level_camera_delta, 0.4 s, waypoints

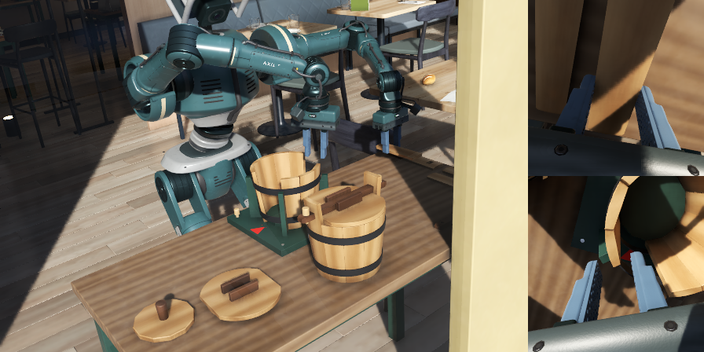R 70 548 1342, -6 100 7, -93 -8 36, 30. L 322 692 1674, 0 100 0, -80 0 -60, 40. Base. Camera 756, -4 41 91, 99 11 0

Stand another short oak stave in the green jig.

R501452525526449466500 L458404464486532507490 B500500500
